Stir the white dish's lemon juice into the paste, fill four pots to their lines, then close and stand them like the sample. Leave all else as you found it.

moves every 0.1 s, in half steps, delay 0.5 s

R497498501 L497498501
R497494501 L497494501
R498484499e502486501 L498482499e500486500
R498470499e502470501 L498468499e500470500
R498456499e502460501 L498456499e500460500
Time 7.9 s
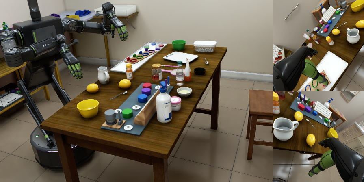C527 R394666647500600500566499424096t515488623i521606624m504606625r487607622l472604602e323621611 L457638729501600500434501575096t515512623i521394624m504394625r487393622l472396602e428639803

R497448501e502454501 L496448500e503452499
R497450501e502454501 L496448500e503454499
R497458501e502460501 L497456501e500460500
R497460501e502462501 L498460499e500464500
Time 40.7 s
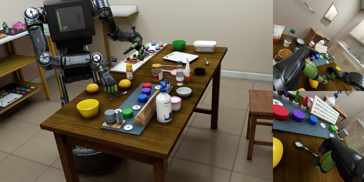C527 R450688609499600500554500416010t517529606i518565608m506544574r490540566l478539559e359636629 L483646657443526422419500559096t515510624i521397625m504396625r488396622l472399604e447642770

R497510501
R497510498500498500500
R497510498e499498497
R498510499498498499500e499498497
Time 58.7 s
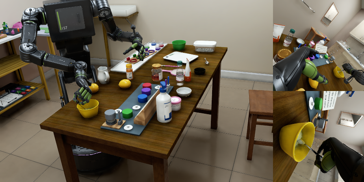C527 R413670554452553430583501444000t518536606i519554608m506544567r490541560l478540554e345615610 L483646657443526422419500559096t515510624i521397625m504396625r488396622l472399604e447642770

R483498458e490488494
R512498456e523490497
R538498478e540494502
R547498506
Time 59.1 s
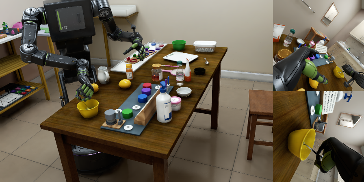C527 R413669562453553429583500445000t518536606i519554608m506544567r490541560l479540554e345617611 L483646657443526422419500559096t515510624i521397625m504396625r488396622l472399604e447642770

R528498535
R500498548
R469498538
R450498510
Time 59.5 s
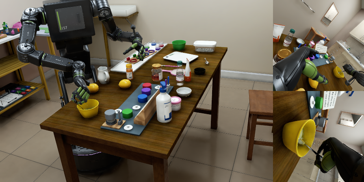C527 R411669554452553430583501444000t518536606i519554608m506544567r490541560l479540554e342615610 L483646657443526422419500559096t515510624i521397625m504396625r488396622l472399604e447642770

R457498478
R478500457
R512498459
R536496474e540492502
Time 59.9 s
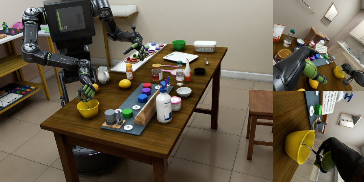C527 R416669561453553429583501445000t518536606i519554608m506544567r490541560l479540554e347616611 L483646657443526422419500559096t515510624i521397625m504396625r488396622l472399604e447642770

R528488504e525492501
R502480529e493494496
R489472526t500503499i501495497e483490493
R491462511
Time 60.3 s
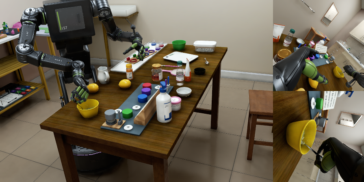C527 R409670556452553430583501444000t518536606i519554608m506544567r490541560l479540554e340616610 L483646657443526422419500559096t515510624i521397625m504396625r488396622l472399604e447642770

R497456501
R498456499
R500456500
R497460501
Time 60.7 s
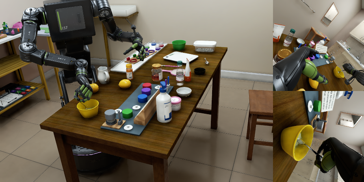C527 R413667557453553429583501445000t518535606i519554608m506544567r490541560l479540554e345615610 L483646657443526422419500559096t515510624i521397625m504396625r488396622l472399604e447642770

R497466501
R497478501
R497488501
R498494499
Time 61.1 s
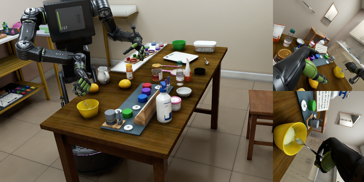C527 R413658558453553429583501445000t518535607i520553607m506544567r490541560l479540554e342611608 L483646657443526422419500559096t515510624i521397625m504396625r488396622l472399604e447642770

hold
hold
hold
R504494509502502497500
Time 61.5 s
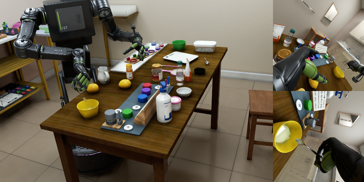C527 R413653558453553429583501445000t518535607i520553607m506544567r490541560l479540554e341608607 L483646657443526422419500559096t515510624i521397625m504396625r488396622l472399604e447642770

R511490520506502494500
R525492540512506491500e524498502
R540500558519508488500e538504506
R554516575524512482500e549520515
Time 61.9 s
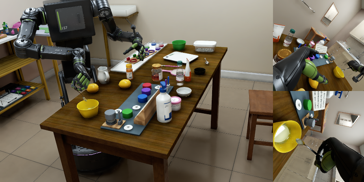C527 R413652558453553429583501444000t518535607i520553607m506544567r490541560l479540554e341608607 L483646657443526422419500559096t515510624i521397625m504396625r488396622l472399604e447642770

R561532586530514476500e553534524
R562544589532516472500e552542530
R560552588534518469500e545546533
R558558584536520465500
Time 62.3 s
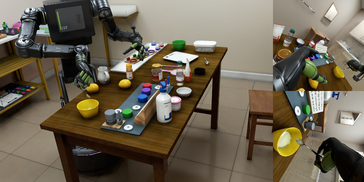C527 R416651562453558433582500443000t518535607i520553607m506544567r490541560l479540554e344608607 L483646657443526422419500559096t515510624i521397625m504396625r488396622l472399604e447642770

R555562580536520461500
R551570576538520458500i500497498
R546572568536520458500
R534570557530518464500
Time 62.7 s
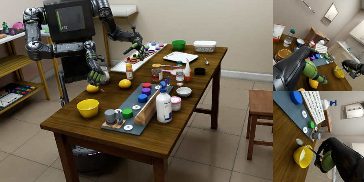C527 R429658580459577452576500435000t518535607i520553607m506544567r490541560l479540554e354614612 L483646657443526422419500559096t515510624i521397625m504396625r488396622l472399604e447642770

R524564542522514471500
R515550525514508480500e494526522
R506532513506504490500
R501514503502502497500
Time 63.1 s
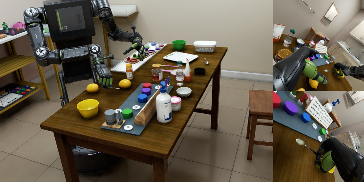C527 R444675600481597484564500423000t518535607i519553607m506544567r490541560l479540554e360626620 L483646657443526422419500559096t515510624i521397625m504396625r488396622l472399604e447642770

R499506502501500498500
hold
hold
hold
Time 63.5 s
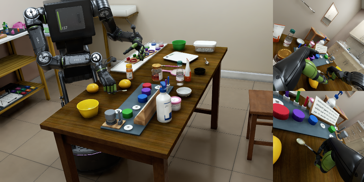C527 R449687609498600499557500418000t518535607i519554607m506543567r490541560l479540554e359636628 L483646657443526422419500559096t515510624i521397625m504396625r488396622l472399604e447642770

R498504499
R498510499
R497514501
R497516501
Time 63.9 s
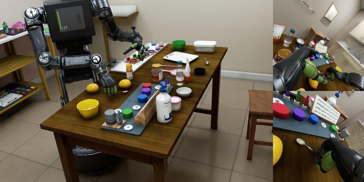C527 R450690609500600500556500417000t518535607i519554607m506543567r490541560l479540554e359637629 L483646657443526422419500559096t515510624i521397625m504396625r488396622l472399604e447642770

R498516499
R500512500
R497506501
R497502501
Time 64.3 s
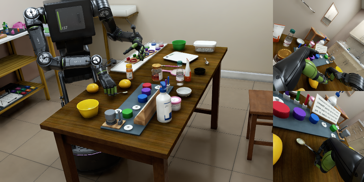C527 R450691609500600500556500417000t518535607i519554607m506543567r490541560l479540554e359637629 L483646657443526422419500559096t515510624i521397625m504396625r488396622l472399604e447642770

hold
hold
Ri500498499
Rt500501500i500499500
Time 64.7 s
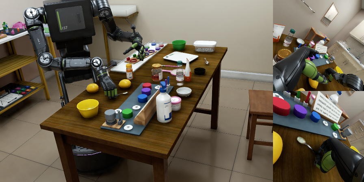C527 R450694609500600500556500417000t518535607i519554607m506543567r490541560l479540554e359638630 L483646657443526422419500559096t515510624i521397625m504396625r488396622l472399604e447642770

Rt500499500i500501500
Rt500496500i500503500
Rt500494501i499505500
Rt500494500i499509500m500500502r500500502l500500502
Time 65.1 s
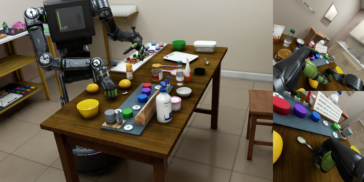C527 R450695609500600500556500417000t518535607i519554607m506543567r490541560l479540554e359638631 L483646657443526422419500559096t515510624i521397625m504396625r488396622l472399604e447642770

Rt500497499i499508500
Rt500500499m500500502
Rm500500505r500500502l500500502
Rm500500505
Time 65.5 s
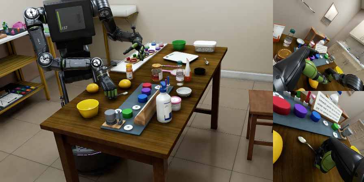C527 R449695609500600500556500417002t518533607i519556607m506543567r490541560l479540554e359638631 L483646657443526422419500559096t515510624i521397625m504396625r488396622l472399604e447642770

Rr500500502l500500502
Rr500500502
hold
Rl501499501 Li500499500
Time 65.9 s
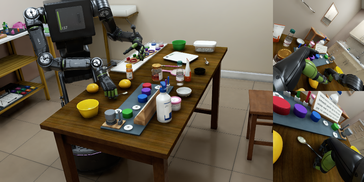C527 R449695609500600500556500417010t518529606i518564608m506543569r490541562l478540556e359638631 L483646657443526422419500559096t515510624i521397625m504396625r488396622l472399604e447642770

Rr500499501 Lt500503499i500495498m500499499
Lt500512495i500486493m500491496r500495498l499496498
Lt500521488i500475485m500483491r500485493l499493496
Rl500500501 Lt499521485i500478484m500482489r500482489l498485489
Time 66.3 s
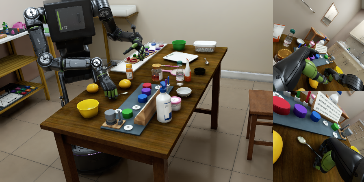C527 R449695609500600500556500417009t518530606i518565608m506543574r490541565l478540558e359638631 L483646657443526422419500559096t515510624i521397625m504396625r488396622l472399604e447642770

Lt499515488i500484487m501483488r500483488l498480482
Lt500507493i500491491
Li500497496m500494495r500491493l499492491
Lr500495496l499497496
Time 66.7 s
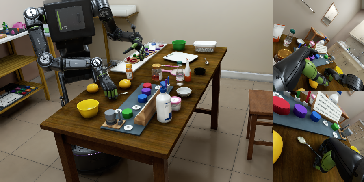C527 R449695609500600500556500417009t518530606i518565608m506543574r490540566l479539559e359638631 L483646657443526422419500559096t515514622i521394624m504394624r488395621l472398604e447642770

R498496499 L497498498t500496504i500509507m500505505r500504504l501504504
R498486499 L487500483505506496500i500506505m500505505r500505504l501503503
R494474499501502498500 L475502463510514490500t500496504i500506504m500505504r500505504
R482460492504506489500 L462504439517524482500t500496503i500502502m500503502r500503502l501501501
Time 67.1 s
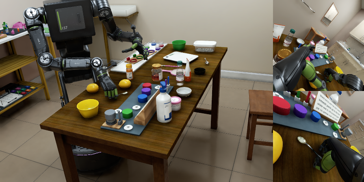C527 R449695609500600500556500417009t518530606i518565608m506543574r490540566l479539560e359638631 L483646657443526422419500559096t515536607i521369607m504371609r487373608l470377586e447642770

R466450483510512478500 L449506420522530478500i500501501r500502502
R444444470518520464500e407508481 L441508406524532475500t500496502i500503502m500503501l501502502e593526411
R423440462523528453500e379512490 L437510401523532472500t501500500i500501500m500501500l500500501e585530385
R405440457525532445500 L435510397522532471500t500496502i500503502m500502501l500501501e575524370
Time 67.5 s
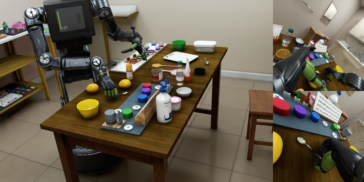C527 R449694609500600500556500417009t518530606i518565608m506543574r490540566l479539560e359638630 L482646656442528423420500560096t515533610i521375612m504374612r487374609l470379588e448642770

R394444459525532441500 L434510399519530472500t500488506i500507503m500504501e561518359
R389448464522532441500 L434510402515528474500t501479509i500512505m500506502e537514357
R385454471518532441500 L434512402514526476500t500504498i500498499m500499500
R380456479513530445500 L433512401511524476500i500492496m500496499l501501501
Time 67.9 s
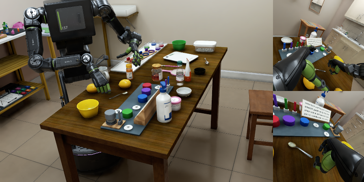C527 R443684606516599506548498413009t518530606i518565608m506543574r490540566l479539560e346639627 L472649640434547442434501575096t515529613i521378614m504377614r488377611l471380589e467646758

R375458488509528448500 L430512402509522477500l501501502
R375460497505524452500 L430512402507520481500
R376462507503522458500 L430512402506518482500m500499500l500499499
R377466517502520464500 L430512402504516486500
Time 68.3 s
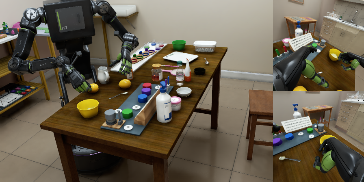C527 R421670596561578513523498403009t518530606i518565608m506543574r490540566l479539560e315641632 L457653616435569467455500589096t516514620i521388618m504382616r488377611l471381590e479650729

R379474525499516469500 L431514404503512488500
R385482531498514476500 L436518412502510489500e458470409
R396488532499510481500 L443524423501508491500e480458423
R419492527499508486500 L458530441499506495500e491462444
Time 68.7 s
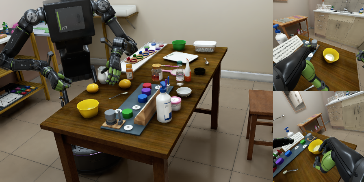C527 R398661594584553504505499400009t518530606i518565608m506543574r490540566l479539560e288639650 L445656598442579481468500595096t515528614i521378613m504378615r488377611l472382591e478649700

R447496520499506490500 L474532462499504497500e485480466
R472500512 L487532483e485498487
R487498506 L493524496
L499512502
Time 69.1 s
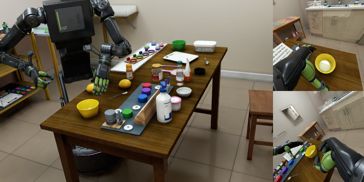C527 R371654598594532493492500400009t518530606i518565608m506543574r490540566l479539560e272631673 L430660575450586490478499598096t515528613i521378613m504377615r488377611l471381590e469644677

L499504502
hold
hold
hold
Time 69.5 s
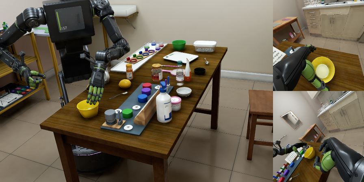C527 R361653602596526490489500401009t518530606i518565608m506543574r490540566l479539560e267625685 L425667568452587491481499598096t515528613i521378613m504377615r488377611l471381590e466638669

hold
hold
R504498505 L504498505
hold
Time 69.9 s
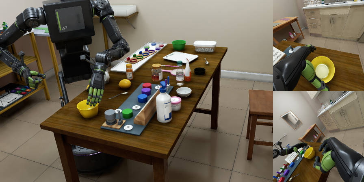C527 R360653602596526490489500401009t518530606i518565608m506543574r490540566l479539560e267625685 L425668568451587491481499598096t515528613i521378613m504377615r488377611l471381590e466639669

hold
hold
L501508503
L499518502
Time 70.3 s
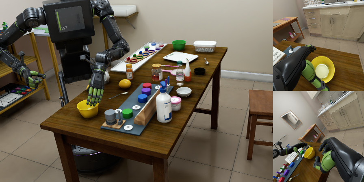C527 R360653602596526490489500401009t518530606i518565608m506543574r490540566l479539560e267625685 L425668568451587491481499598096t515528613i521378613m504377615r488377611l471381590e466639669

L496524502
L495526501
L493528500
L493526500
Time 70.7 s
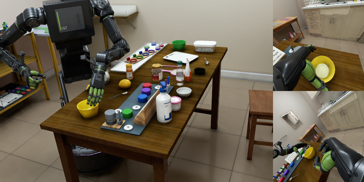C527 R361653602596526490489500401009t518530606i518565608m506543574r490540566l479539560e267625685 L425669568451587491481500598096t515528613i521378613m504377615r488377611l471381590e466639669

L495520501
L496516502
L499508502
hold
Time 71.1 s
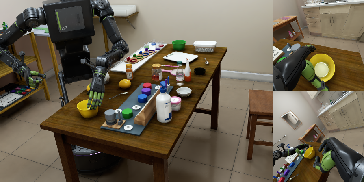C527 R361653602596526490489500401009t518530606i518565608m506543574r490540566l479539560e267625685 L424674568451587491481499598096t515528613i521378613m504377615r488377611l471381590e465640670

hold
hold
Lt501495503i500503503m500505504r500505504l501502503
hold
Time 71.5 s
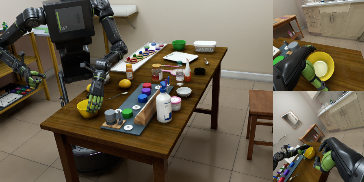C527 R361653602596526490489500401009t518530606i518565608m506543574r490540566l479539560e267625685 L423679568451587491481499598096t515528613i521378613m504377615r488377611l471381590e463642670

Lt500496503i500504503m500506504r500505504l501504504
Li500506504m500506504r500506504l500505505
Lm500506504r500506504l500505504
Lt500499500i500505503m500505503r500506503l500505504
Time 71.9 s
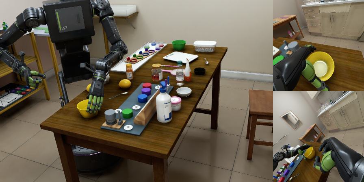C527 R361653602596526490489500401009t518530606i518565608m506543574r490540566l479539560e267625685 L423679568451587491481499598096t515528613i521378613m504377615r488377611l471381590e462642670

Lt500497501i500505503m500506503r500506503l500504503
Lt500496502i500505503m500506503r500506503l500505503
Lt500496502i500504503m500505502r500505502l500504503
Lt500497502i500505503m500505501r500505501l500504503
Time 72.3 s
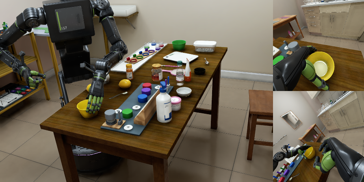C527 R361653602596526490489500401009t518530606i518565608m506543574r490540566l479539560e267625685 L423679568451587491481499598096t515523617i521384618m504385621r488385617l472387596e462642670

Lt500496503i500507503m500505500r500506500l500503502
Lt500501499i500502500m500505500r500505500l500504503
L501500503t500496501i500503501m500500501l500504503
Lt500489503i500504502m500500501
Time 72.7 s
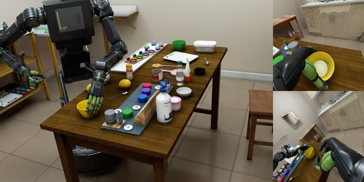C527 R361653602596526490489500401009t518530606i518565608m506543574r490540566l479539560e267625685 L423679568451587491481499598096t515520619i521390622m504393625r488392621l472393600e462642670

Lt500484505i500506502m500501500
Li499508503m500504500
Lt498489503i499510504m500506501
Lt498491502i499512504m500507501
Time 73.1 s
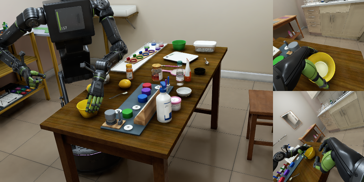C527 R361653602596526490489500401009t518530606i518565608m506543574r490540566l479539560e267625685 L423679568451587491481500598096t515521619i521393624m504397625r488399621l472397603e462642670

hold
hold
Lt498493502i499507503l500498499
hold
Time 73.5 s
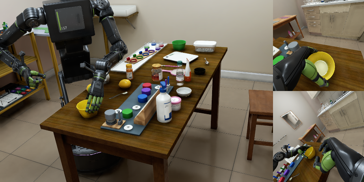C527 R361653602596526490489500401009t518530606i518565608m506543574r490540566l479539560e267625685 L423679568451587491481499598096t516515621i522390623m504394625r488399621l472400605e462642670

hold
Li499506502m501505500l500499499
hold
Li500503502l501500500
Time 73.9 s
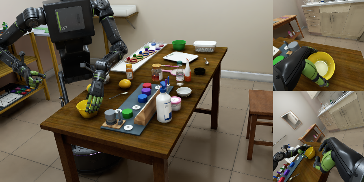C527 R361653602596526490489500401009t518530606i518565608m506543574r490540566l479539560e267625685 L423679568451587491481499598096t516516621i522390623m504395625r488399621l472400604e462641670

hold
hold
hold
L500492500l500499500
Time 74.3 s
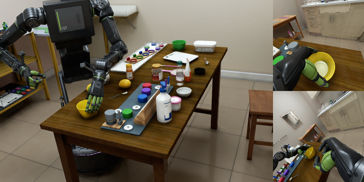C527 R361653602596526490489500401009t518530606i518565608m506543574r490540566l479539560e267625685 L423679568451587491481500598096t516517621i522391623m504396625r488399621l472398603e462641670

L500484500
L500472500l499498499
L502462501t499494501
L501450503
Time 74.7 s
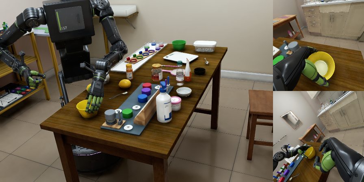C527 R361653602596526490489500401009t518530606i518565608m506543574r490540566l479539560e267625685 L423679568451587491481499598096t517515622i522390622m504394625r488399621l473398603e462641670

L501440503
L502426501
L502416501
L502412501
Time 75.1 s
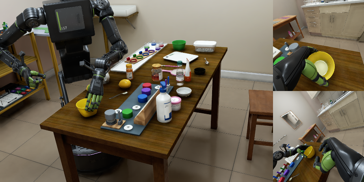C527 R361653602596526490489500401009t518530606i518565608m506543574r490540566l479539560e267625685 L422676568451587491481499598096t516515622i522390622m504394625r488399621l473398603e463641670

L501414503
L501430503
L501450503
L499472502
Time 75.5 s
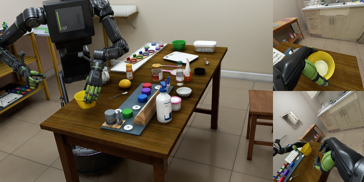C527 R361653602596526490489500401009t518530606i518565608m506543574r490540566l479539560e267625685 L423662568451587491480500598096t516515622i522389622m504393625r488399621l472396602e465639668

hold
L502498501
hold
B499500501
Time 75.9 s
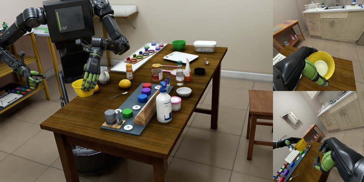C527 R361653602596526490489500401009t518530606i518565608m506543574r490540566l479539560e267625685 L423646568451587491480500598096t516514622i522389622m504393625r488399621l472396602e467633664

B494499508
B484498520
B472496535
B461495548
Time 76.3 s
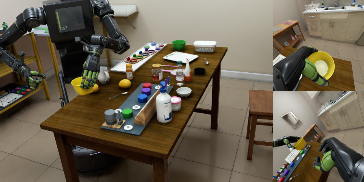C527 R361653602596526490489500401009t518530606i518565608m506543574r490540566l479539560e267625685 L422644568451587491480499598096t516514622i522389622m504393625r488399621l472396602e467632662

B453493559
B447492567
B443490573
B442490574
